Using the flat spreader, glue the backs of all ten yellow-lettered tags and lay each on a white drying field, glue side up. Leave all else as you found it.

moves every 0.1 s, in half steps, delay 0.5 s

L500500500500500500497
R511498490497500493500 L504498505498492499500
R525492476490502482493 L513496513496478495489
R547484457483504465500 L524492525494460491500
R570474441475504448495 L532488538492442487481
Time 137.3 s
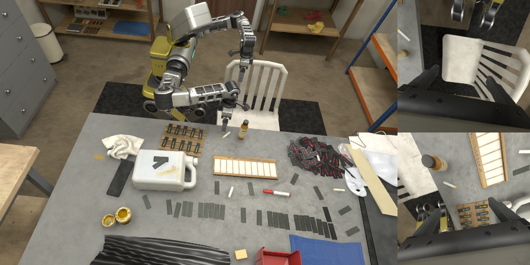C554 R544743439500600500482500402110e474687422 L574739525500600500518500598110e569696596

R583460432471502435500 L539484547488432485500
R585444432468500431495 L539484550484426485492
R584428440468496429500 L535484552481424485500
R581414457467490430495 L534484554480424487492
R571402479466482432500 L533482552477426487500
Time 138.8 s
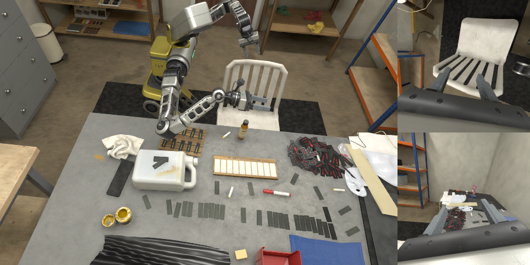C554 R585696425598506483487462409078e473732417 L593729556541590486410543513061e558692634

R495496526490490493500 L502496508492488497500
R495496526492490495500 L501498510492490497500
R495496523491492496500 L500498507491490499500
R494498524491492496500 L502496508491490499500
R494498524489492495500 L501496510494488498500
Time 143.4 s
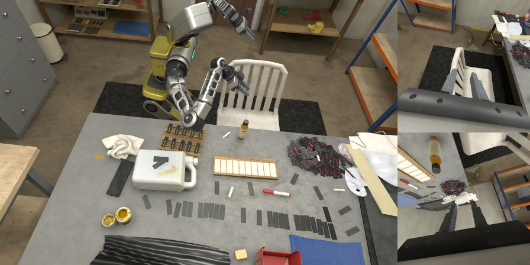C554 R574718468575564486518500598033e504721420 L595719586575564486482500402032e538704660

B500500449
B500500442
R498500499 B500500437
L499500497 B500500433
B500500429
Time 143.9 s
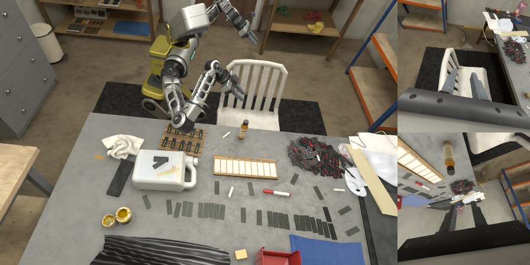C554 R566718459574564480527500596033e490721418 L598719575574564479473500404032e549704653

B500500425
B500500422
B500500420
B500500418
B500500417
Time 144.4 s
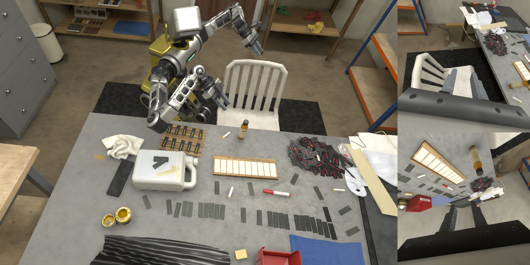C554 R545718442568564464547500588033e461721418 L601719547567565464453500412032e571703634

B500500417
B500500418
B500500419
B500500421
B500500424
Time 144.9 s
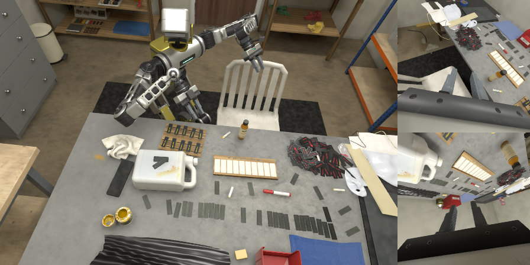C554 R507718425553564444573499568033e423721428 L595719507552565444427500432032e593703601

B500500427
B500500430
B500500435
B500500440
B500500446
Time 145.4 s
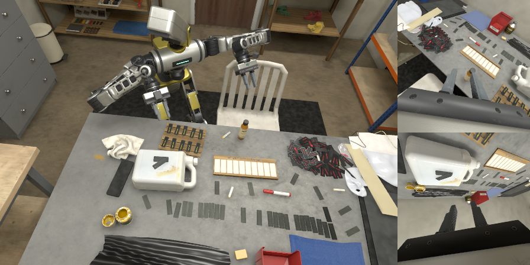C554 R472718421535564432589499545033e389721450 L579719475534565432411500455032e604703562

B500500452
L501500502 B500500458
R502500499 B500500464
B500500471
B500500479
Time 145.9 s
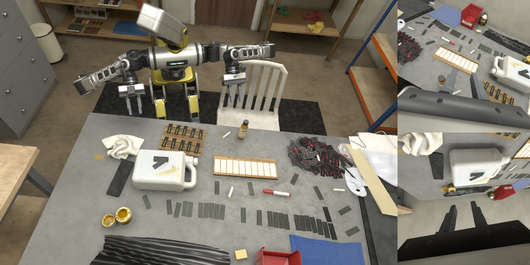C554 R436718427514564425598499518033e367721475 L554719448514565425402500482032e604703529

B500500487
R501500499 L503500500 B500500494
hold
hold
hold
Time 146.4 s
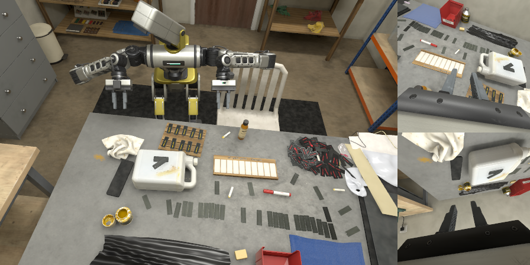C554 R418719435502564423600499503033e357721493 L538719438502565424400500498032e600703510

hold
B501500493
B504500480
L499500499 B507500464
R497502500 B510500449
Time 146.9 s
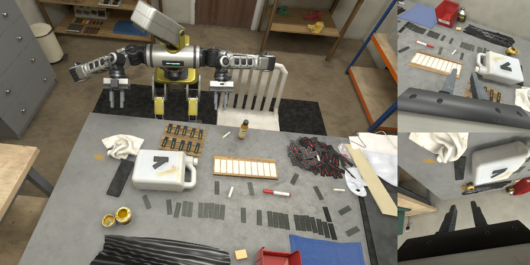C554 R416719436500564423600500500033e356721495 L536719436500564424400500500032e599704507

L497500500 B512499439
R497500500 L497500500 B514499434
B514499433
B513499436
L500500500 B511499443
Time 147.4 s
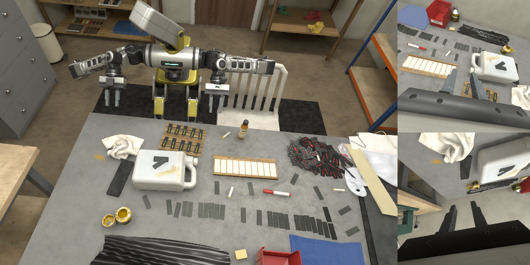C554 R410718438496564423600500494033e354721501 L529719431495564424400500506032e596704498

B508500455
B506500469
R503500499 B503500486
R503500497 L504500500 B501500502
B502500517
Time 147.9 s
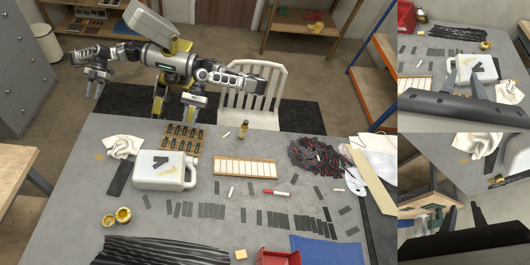C554 R382719452476564427595499468033e345721525 L495719413476565428405500532032e580703463

L502500501 B504500530
L500500500 B506500541
R501500498 B508500552
B510501561
B511501568
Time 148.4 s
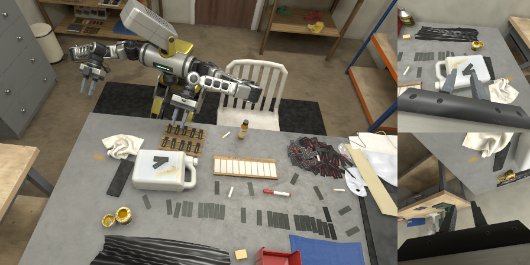C554 R375719456471564429592499462033e343721534 L486719410471565430408500539032e571704451

L503500499 B512501572
R502500501 B512501574
B511501574
B511500572
B510500568
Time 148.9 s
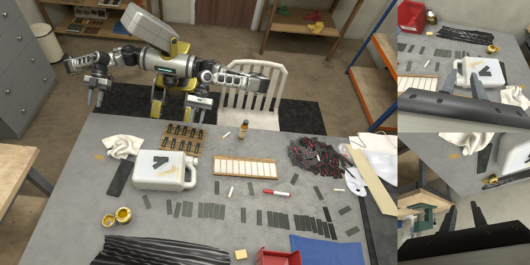C554 R391719434485564425598499480033e345721508 L509719411485564425402500520032e583704466

B509501561
B508501552
B507500541
R497500500 L497500500 B505500528
L497500499 B502500515
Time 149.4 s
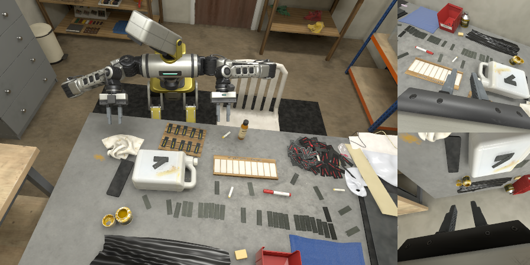C554 R421719410506564424600500508033e356721468 L541718420506564424400500492032e597704493

R497500502 L497500499
hold
L499500498
R502500499
hold
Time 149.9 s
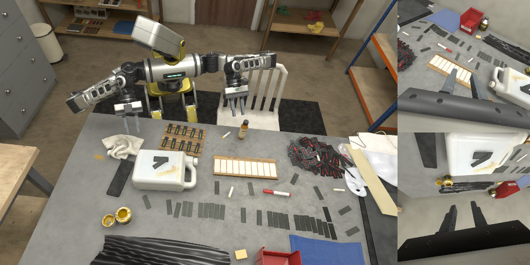C554 R441719399518564426597500524033e369721444 L557719429518564426403500476032e601704512

hold
E501500
E515499
E543498
E577497
E607495
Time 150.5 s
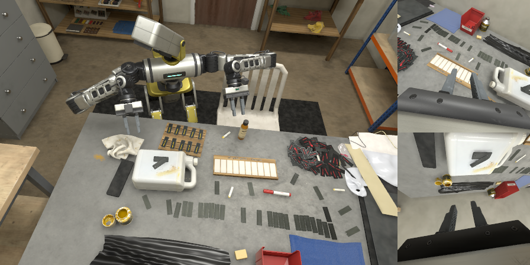C554 R441719400519564426597500524033e369721443 L557719429518564426403500476032e601704512

E625494
E627494
E613495
E584496
E549498
hold
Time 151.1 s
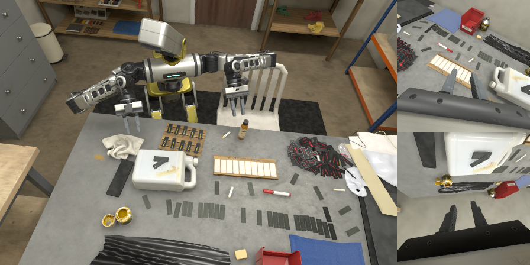C554 R441719400519564426597500524033e369721443 L557719429518564426403500476032e601704512

hold
hold
hold
hold
hold
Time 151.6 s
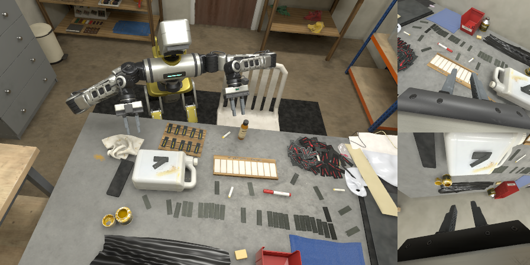C554 R441719400519564426597500524033e369721443 L557719429518564426403500476032e601704512

hold
Re489480509
Re482464520 Le500500500
Re481464522
Re484468520
Re484468520
Re488466519
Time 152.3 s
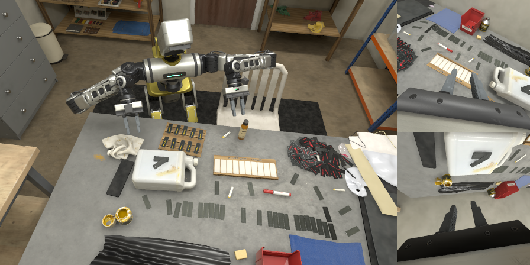C554 R441719400519564426597500524033e369721443 L557719429518564426403500476032e601704512

Re490468518
Re490472518
Re493474517
Re493474517
Re495472517
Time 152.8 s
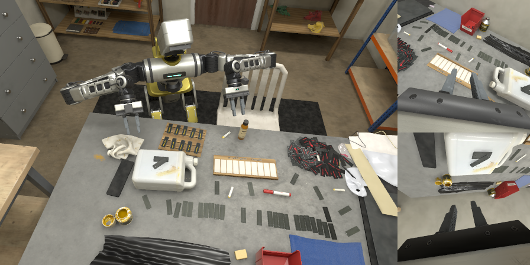C554 R441718400519564426597500524033e364712448 L557718429518564426403500476032e601704512

Re495472517
Re495474517
Re497472518
Re499472516
Re499472516
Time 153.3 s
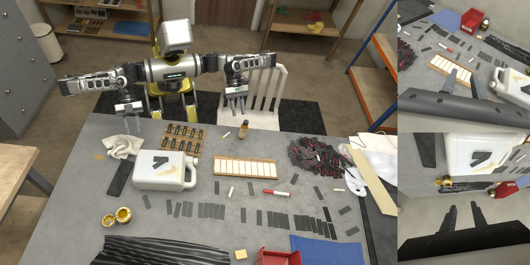C554 R441718400519564426597500524033e362704453 L557719429518564426403500476032e601704512

hold
hold
hold
hold
R516512511506502500500
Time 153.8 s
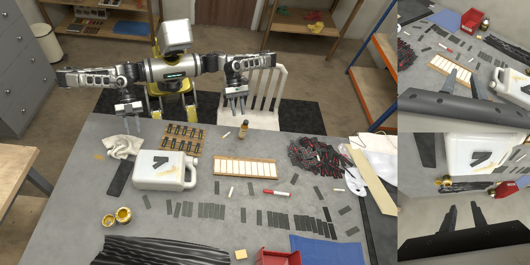C554 R441718400519564426597500524033e361696458 L557719429518564426403500476032e601704512

R536528525513506500500
R563544542518508501500e558444461
R582558555525512501500e586430448
R593564565529514502500e609434441
R597568566531514501500e622448440
R599568567531514501500e630466442
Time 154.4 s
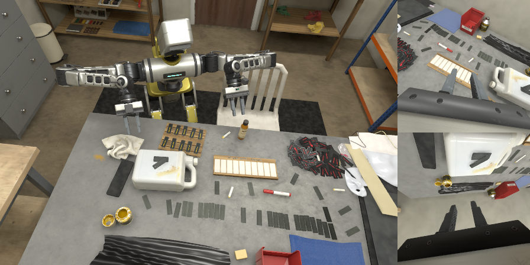C554 R441719400519565426597500524033e362693458 L557719429518564426403500476032e601704512

R599568569531514501500e634482450
R600568569534512500500e631498460
R600568569534512500500
R600568569532514499500
R600566569531514501500
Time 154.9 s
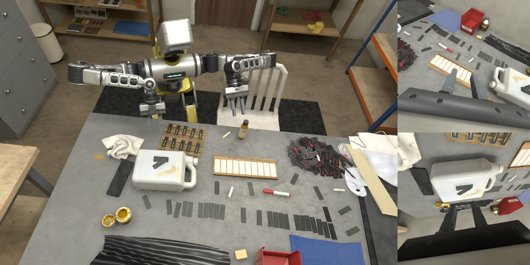C554 R464735416510581442599496512033e387677444 L557719429518564426403500476032e601704512

R601564567531514501500e615546490
R598562564530512498500e605552498
R585556557525510499500e585554500
R568548545521508498500e566550503
R543546525513504498500
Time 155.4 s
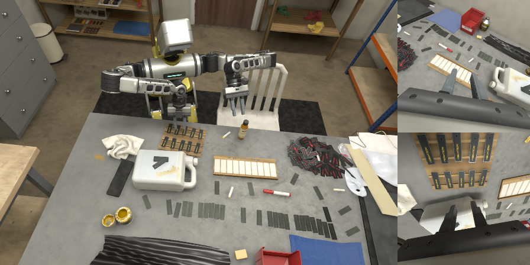C554 R491754435503595468600496497033e424678433 L557719429518565426403500476032e601704512

R518542510504502499500
R504526501
hold
hold
hold
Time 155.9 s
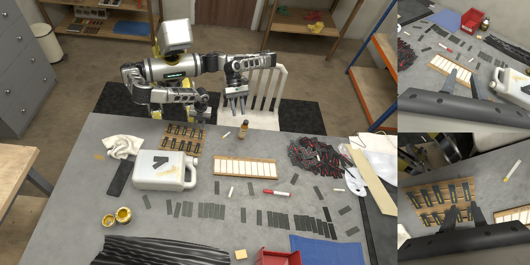C554 R515770452499600493599500486033e451692433 L557719429518565426403500476032e601703512

hold
hold
R500518500
R500538500
R500552500
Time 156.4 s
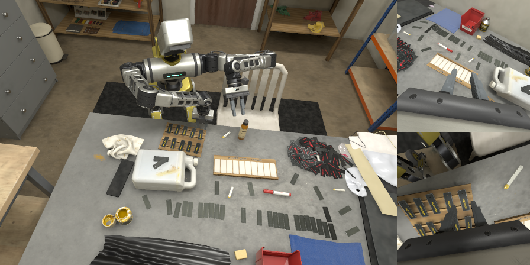C554 R517776453499600495599500485033e454696433 L557719429518564426403500476032e601703512

R500552500
R498540499e508516500
R500524500
R500510500
hold
hold
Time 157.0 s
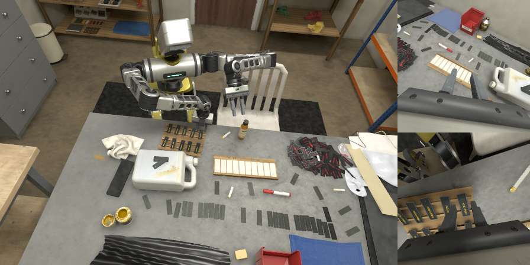C554 R517783453499600495599500485033e455700432 L557719429518564426403500476032e601704512

R500500500
R500496500500500500467
hold
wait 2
R500498500
R498490501500504500500
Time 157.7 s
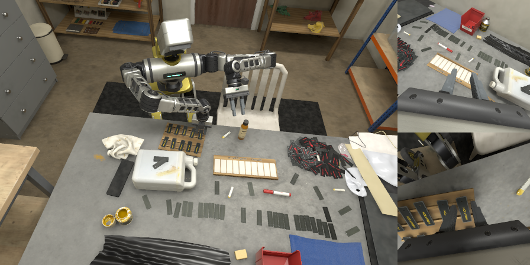C554 R517789453499600495599500485033e457703432 L557719429518564426403500476032e601704512

R491484502500506500500
R480488504500508500500
R469494505500510500500
R462498508500512500500
R460502509502510501500
R469508507502508501500
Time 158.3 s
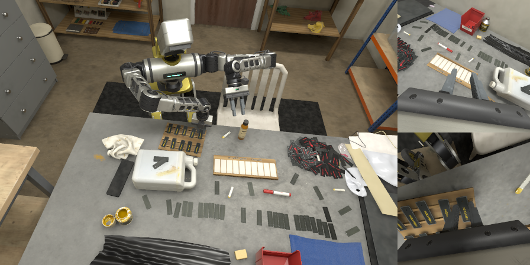C554 R517787453499600495599500483023e456702432 L557719429518564426403500476032e601704512

R482512503e492496498
R491510502
R498504501500500500510
R500500500500500500509
hold
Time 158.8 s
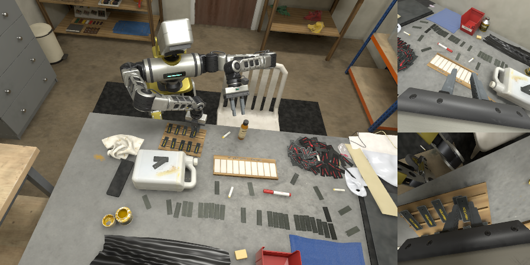C554 R508786455499600495597500474023e450699430 L557719429518564426403500476032e601704512

hold
hold
R500502500
R500506500
hold
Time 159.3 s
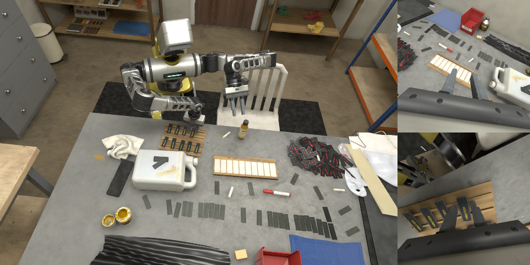C554 R506788455499600496596500473032e449698430 L557719429518564426403500476032e601704512

hold
hold
R500500500500500500468
hold
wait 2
R498496501
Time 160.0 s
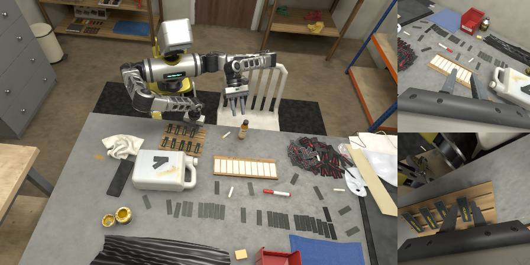C554 R506788455499600496596500473032e449699430 L557719429518564426403500476032e601704512

R495486503500498500500
R486484504500494500500
R472490509500492500500
R461498511500492500500
R456502514500492500500
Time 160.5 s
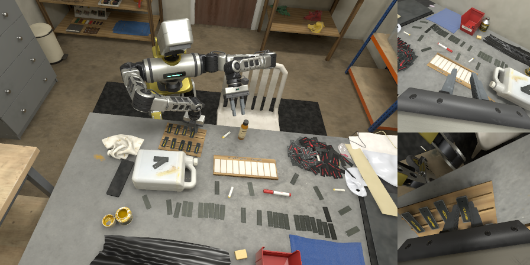C554 R506788455499600496596500473023e449699430 L557719429518564426403500476032e601704512

R461506513500494500500
R474510509499496502500
R486510506
hold
R498502499501500498510
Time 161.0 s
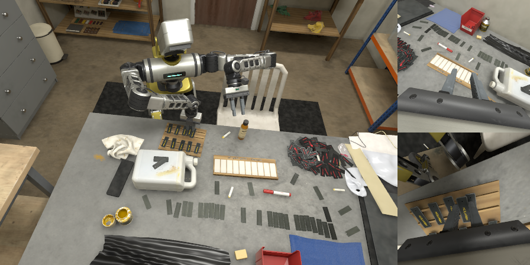C554 R501786457500600495598499478023e445696429 L557719429518564426403500476032e601704512

R501500498501500498509
R500500500
Re503494503
R500502500
R500504500
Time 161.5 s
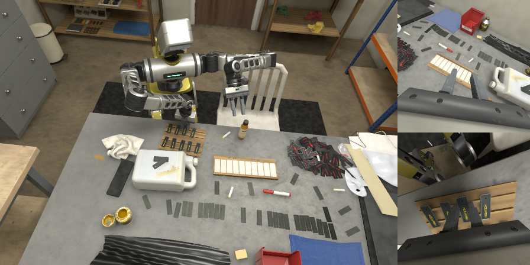C554 R494787459499600495598500482023e442696428 L557719429518564426403500476032e601704512

R500504500
hold
hold
R500502500499500502500
R501504498499498502468
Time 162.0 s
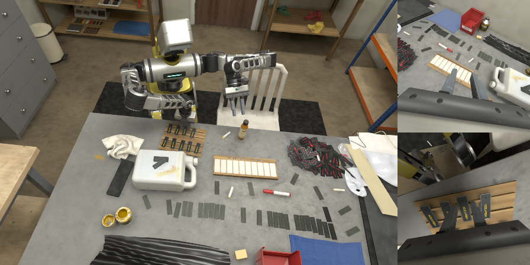C554 R494788459500600495598499482032e442695428 L557719429518564426403500476032e601704512

hold
hold
hold
R500498500
R504490499498502499500
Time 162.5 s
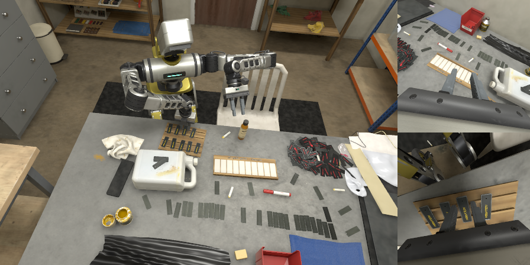C554 R494788459499600495598500482032e443696428 L557719429518564426403500476032e601704512

R509484498498506499500
R521488494500508500500
R534494489500508500500
R544500486500508500500
R544502484500508500500
R533508489
